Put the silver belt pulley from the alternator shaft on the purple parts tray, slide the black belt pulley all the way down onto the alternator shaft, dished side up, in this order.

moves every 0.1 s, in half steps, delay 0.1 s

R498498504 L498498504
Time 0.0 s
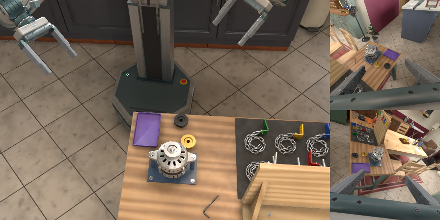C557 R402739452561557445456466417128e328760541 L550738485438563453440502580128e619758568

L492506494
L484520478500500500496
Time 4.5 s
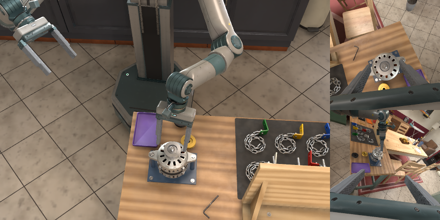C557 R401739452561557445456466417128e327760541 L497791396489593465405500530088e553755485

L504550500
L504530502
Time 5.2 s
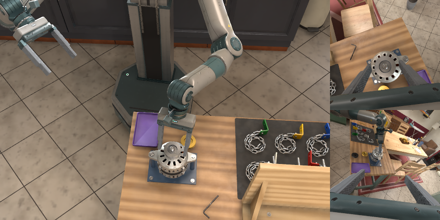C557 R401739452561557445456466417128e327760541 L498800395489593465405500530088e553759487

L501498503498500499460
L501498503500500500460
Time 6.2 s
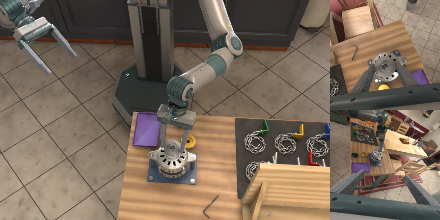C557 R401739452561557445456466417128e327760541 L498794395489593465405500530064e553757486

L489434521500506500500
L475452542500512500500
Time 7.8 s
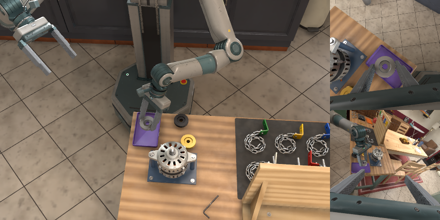C557 R401739452561557445456466417128e327760541 L471824439472593475435500576064e559778502

L495542511
hold
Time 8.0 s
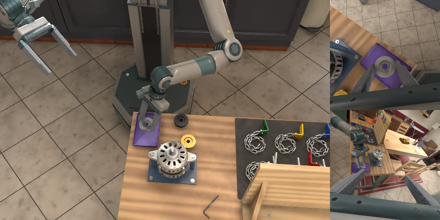C557 R401739452561557445456466417128e327760541 L470829441472593476436500577064e559781504

hold
hold
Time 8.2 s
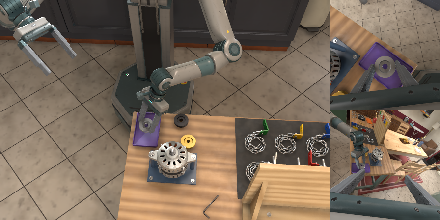C557 R401739452561557445456466417128e327760541 L470831441472593476436500577064e559782504

hold
L502512501
L503524499
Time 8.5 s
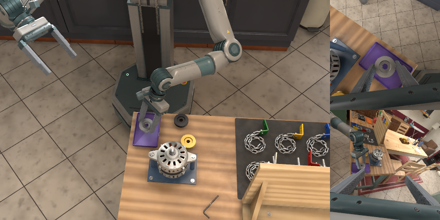C557 R401739452561557445456466417128e327760541 L470831441472593476436500577064e559782505

L503532499
L500526500
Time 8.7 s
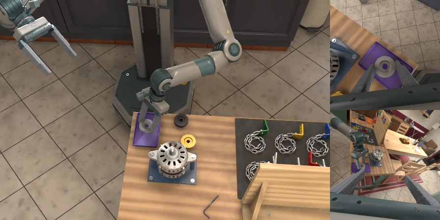C557 R401739452561557445456466417128e327760541 L470833441472593476436500577064e558782505

L500514500
hold
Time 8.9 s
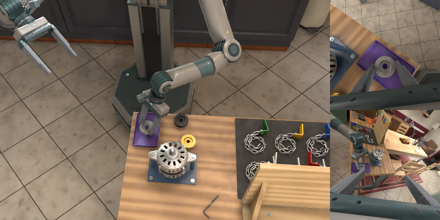C557 R401739452561557445456466417128e327760541 L470836441472593476436500577064e558783506

hold
hold
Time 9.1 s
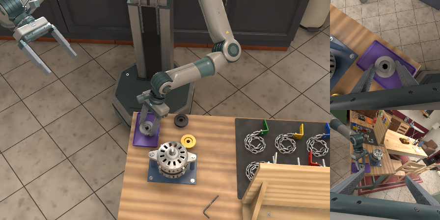C557 R401739452561557445456466417128e327760541 L470836440472593476436500577064e558784506

hold
L501500503500502500516
hold
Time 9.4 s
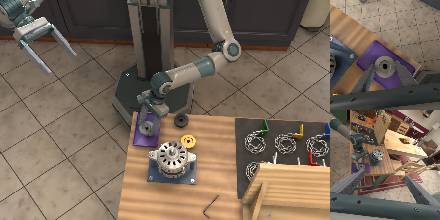C557 R401739452561557445456466417128e327760541 L470836440472593476436500577064e558784506

hold
hold
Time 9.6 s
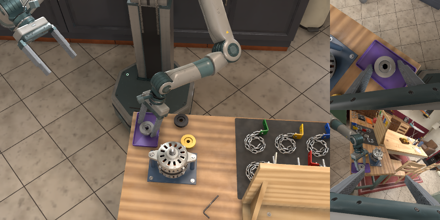C557 R401739452561557445456466417128e327760541 L470837440471593476437500577080e558784506

L501486503
L501466503
L505440502500498500500
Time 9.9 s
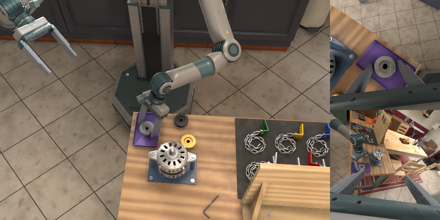C557 R401739452561557445456466417128e327760541 L470836441471593476437500577080e558783506

L514422504
L533426510506492496503
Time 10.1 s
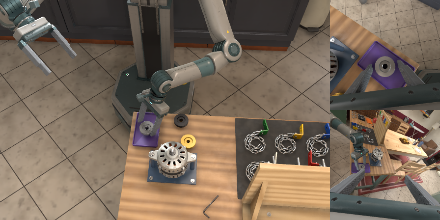C557 R401739452561557445456466417128e327760541 L470833441471593476437500577080e559782505

L558448517513482490500
L581474524520472485500
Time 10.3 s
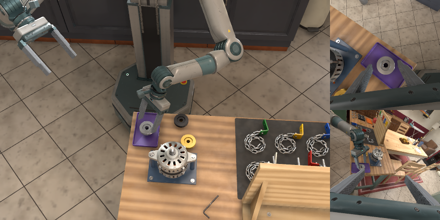C557 R401739452561557445456466417128e327760541 L471826441472593476436500577083e560780503

L598496530523468482503
L608504532526466481506
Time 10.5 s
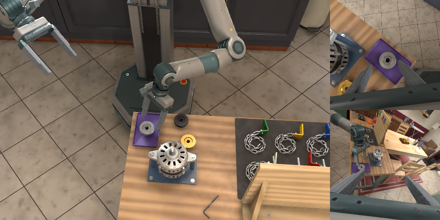C557 R401739452561557445456466417128e327760541 L477823442477595479431499572083e562778503

L612508534526466481500
L610508533526466481500e527490508
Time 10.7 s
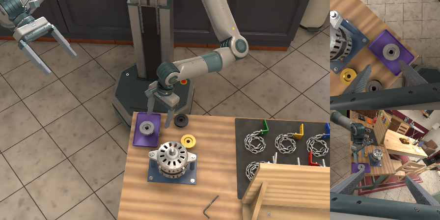C557 R401739452561557445456466417128e327760541 L485824445483597483424498565089e565776503

L606508533524466480500
L592506529522470484503
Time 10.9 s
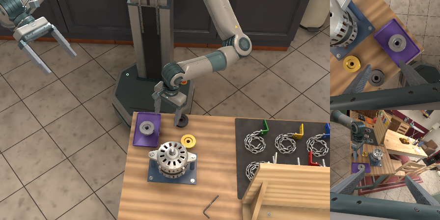C557 R401739452561557445456466417128e327760541 L494825447490599489418498558089e568775504

L573504523517476486500e525474498
L549502517513484490500e521470492
